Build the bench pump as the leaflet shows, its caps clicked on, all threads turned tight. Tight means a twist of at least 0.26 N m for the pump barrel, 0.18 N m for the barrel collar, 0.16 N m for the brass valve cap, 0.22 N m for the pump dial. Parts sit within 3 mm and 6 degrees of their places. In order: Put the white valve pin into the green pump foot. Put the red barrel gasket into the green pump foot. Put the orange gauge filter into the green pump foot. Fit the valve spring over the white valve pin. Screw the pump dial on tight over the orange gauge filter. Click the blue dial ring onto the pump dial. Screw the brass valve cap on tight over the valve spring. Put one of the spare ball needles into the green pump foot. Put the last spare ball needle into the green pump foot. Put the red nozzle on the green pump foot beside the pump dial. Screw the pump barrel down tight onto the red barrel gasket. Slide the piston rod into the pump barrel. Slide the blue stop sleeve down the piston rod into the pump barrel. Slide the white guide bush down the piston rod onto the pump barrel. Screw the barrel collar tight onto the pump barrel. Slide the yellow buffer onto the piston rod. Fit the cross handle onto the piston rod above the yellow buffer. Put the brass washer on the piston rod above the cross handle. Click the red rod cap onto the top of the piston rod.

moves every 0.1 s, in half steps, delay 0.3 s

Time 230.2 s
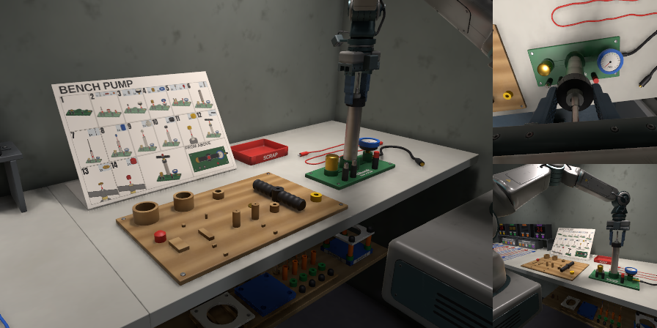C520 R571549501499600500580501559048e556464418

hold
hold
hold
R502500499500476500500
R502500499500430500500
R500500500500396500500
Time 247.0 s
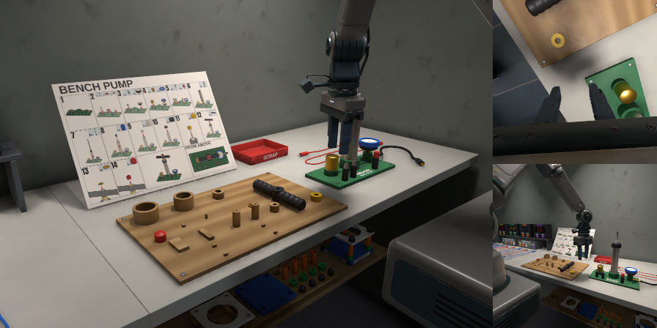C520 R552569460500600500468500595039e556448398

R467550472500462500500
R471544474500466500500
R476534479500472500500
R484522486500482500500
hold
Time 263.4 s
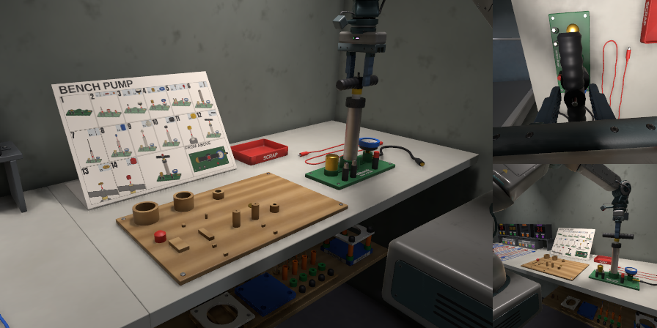C520 R572537501499600500435500576039e571453416

R496450497
R483438484500494500500
R466444468500486500500
R440470450500476500500e483470450
R425502438500470500497e477472447
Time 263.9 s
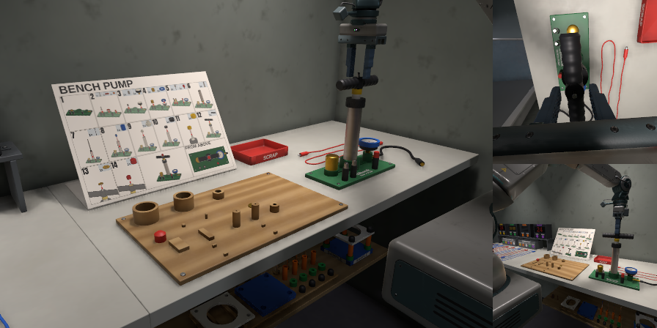C520 R571530501499600500435500576039e572452415

R420534433500466500500e476478454
R428554438500464500500
R434568442498466501500
R435572444498466501500
R434574446500466500500
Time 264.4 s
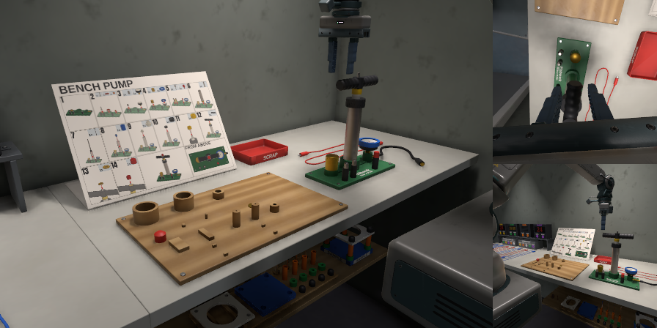C520 R555529486499600500419499558036e568445404

R436574445500466500500
R436574445500468500500
R436574445500468500500
R436574445500466500500
R436574445500466500500
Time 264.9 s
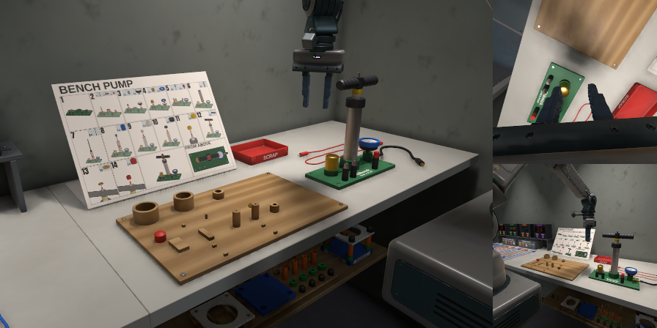C520 R539548472499600500405499531036e563445399

R436574445500466500500
R436574445500468500500
R436574445500468500500
R437574447501466502500
R437574447501466502500
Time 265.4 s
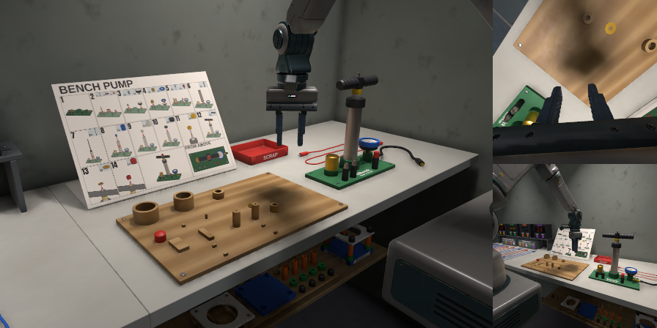C520 R522567458500600500400500502036e554450399

R438570449500468500500
R448558457500474500500
R461542468500480500500
R480522483
R493508495
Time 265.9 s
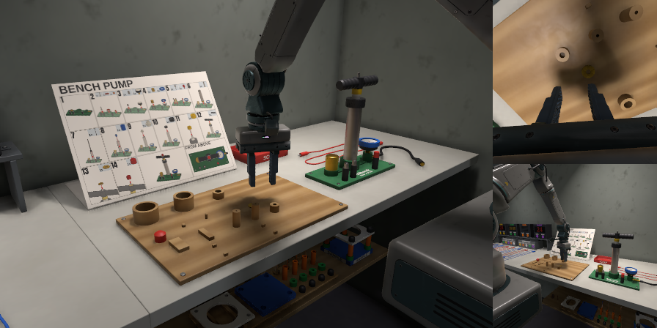C520 R506586444500600500404500473036e543459399

hold
hold
hold
hold
R500516500498500501500
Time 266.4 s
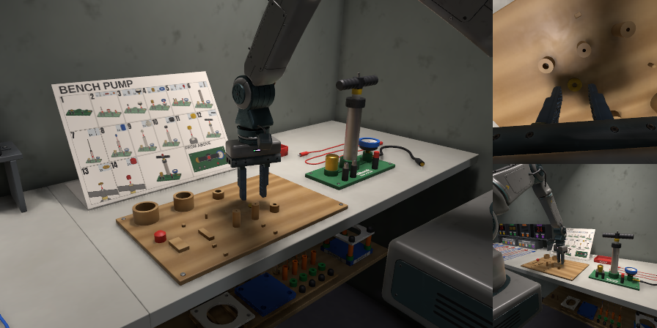C520 R503590441500600500405500467036e539463399

R500532500
R500532500
R499516498
R499506498
hold
hold
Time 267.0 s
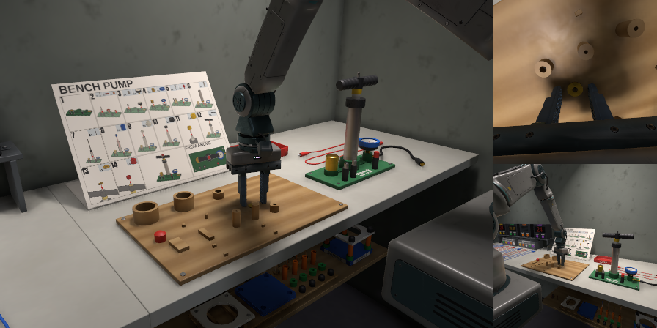C520 R503595441500600499405499468036e538466401

R500500500500498500481
hold
hold
hold
hold
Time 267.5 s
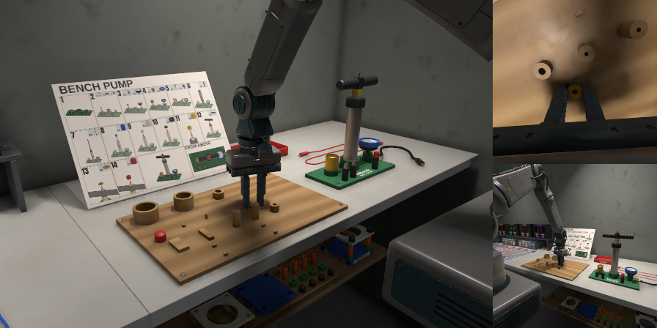C520 R503596440500600499406499467022e538466401

hold
R505474504
R514446511
R540426524500498500500
R564424537500496500500
R576422546500494500500e560448498
R576422546500494500500
R575422545500494500500
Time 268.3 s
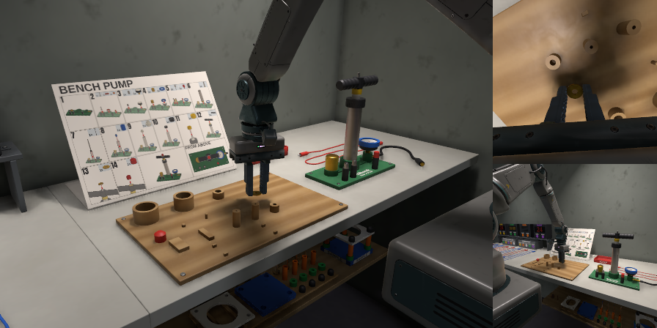C520 R506587443499600499406499466022e542460400

R577422548499494498500
R577422548499494498500
R574424547500494500500
R576424546500494500500
R576424546500494500500
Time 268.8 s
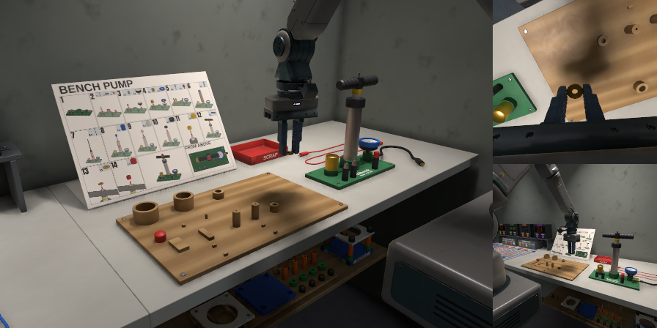C520 R523569454499600500408499462022e558447399

R576422546500494500500
R576422546502494499500
R577424548500494500500
R573426550500494500500
R571434560499494498500
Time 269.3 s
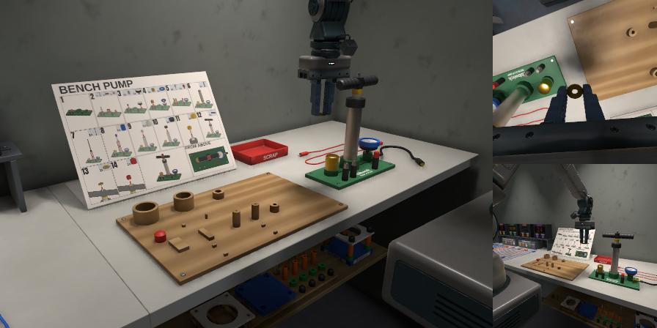C520 R542549466499600499410499457022e572440398

R569444572
R561466588500498500500
R552484597
R538496586
R526500568502500499500
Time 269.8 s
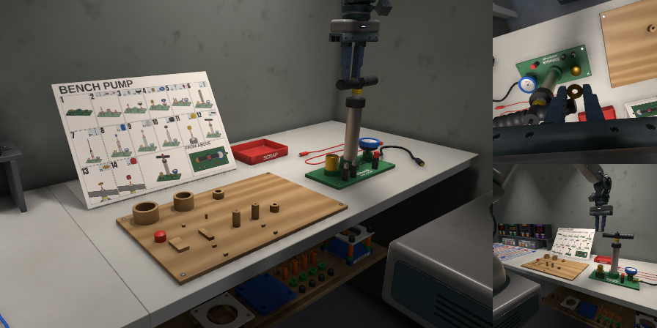C520 R563528482499600500412499452022e581439402

R514500536
hold
hold
hold
R500506500
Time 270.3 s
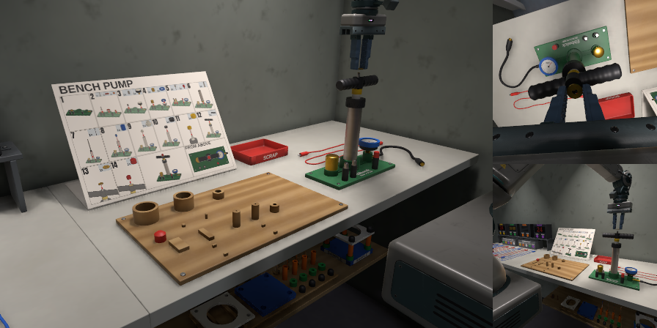C520 R572527501499600500413499451022e582448416

R500512500
R500514500
R500512500
hold
hold
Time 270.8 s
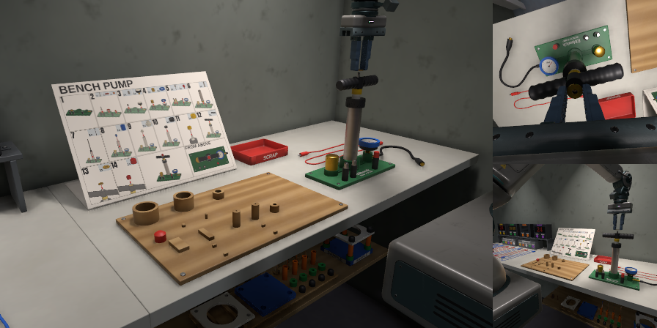C520 R572528501499600500413499451022e582448416

hold
R500508500
R500514500
R498512501
hold
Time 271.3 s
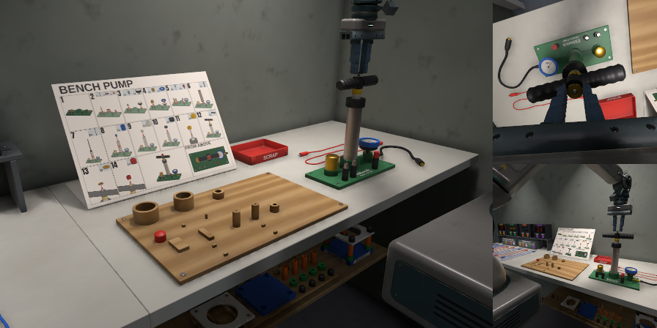C520 R572529501499600500413499451022e582448416

R499500498
hold
hold
R500500500500500500512
hold
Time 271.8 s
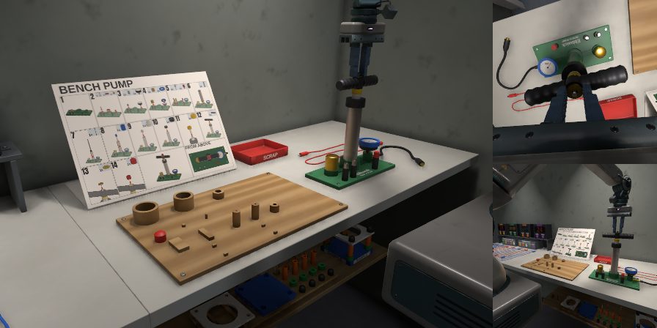C520 R572531501499600500413499451022e582449416

hold
hold
R500496500
R496474497
R486454489
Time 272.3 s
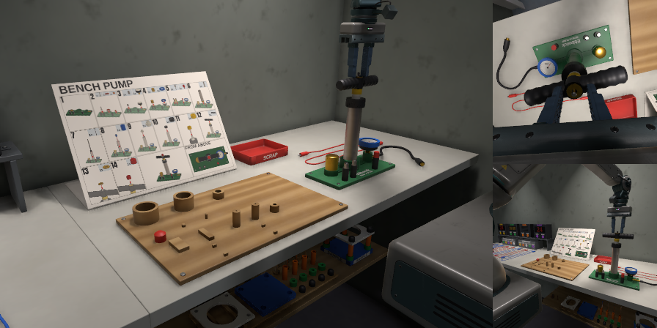C520 R571531501499600500413499451034e582449416

R457460466
R427484441
R409504428
R408516426500498500500
R414530430
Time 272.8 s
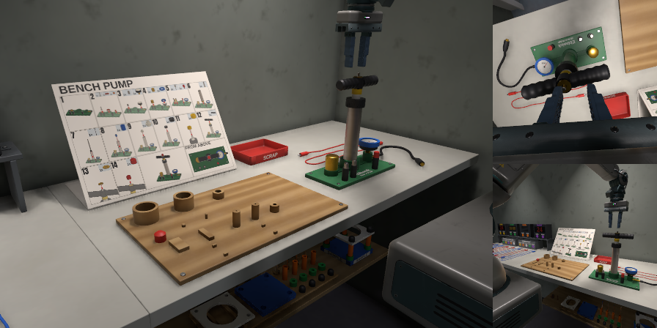C520 R566525496499600500413499451034e581446413

R417542430500496500500
R418550432
R420552433498496501500
R420552433e462502479
R420554433500496500500
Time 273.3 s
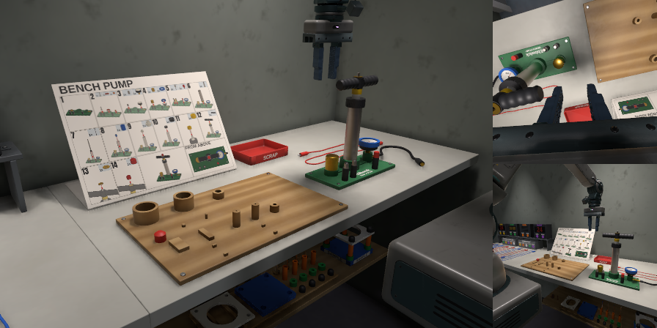C520 R544531478499600500414500450034e575441401

R420554433
R420554433500496500500
R421552435
R419552434500496500500
R419552434
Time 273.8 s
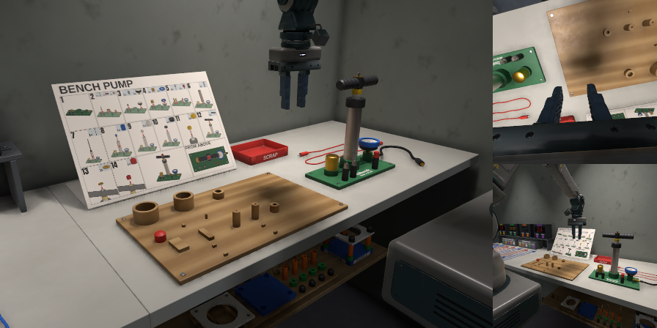C520 R523545460500600500415500447034e565441396

R420554433498496501500
R420552433
R420552433500496500500
R419552431
R419552434501496502500
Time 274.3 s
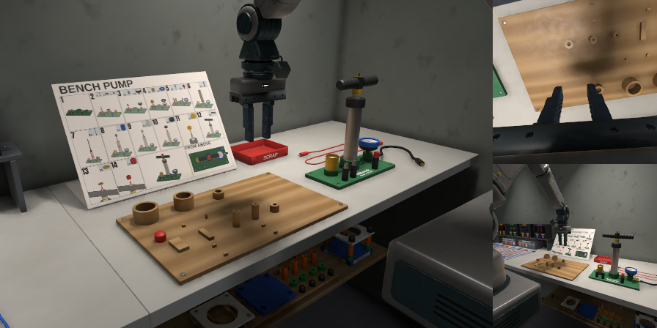C520 R503559443500600499417499445034e554446392

R421552435
R421552435501496502500
R420554433500496500500
R418554432500496500500
R419552434
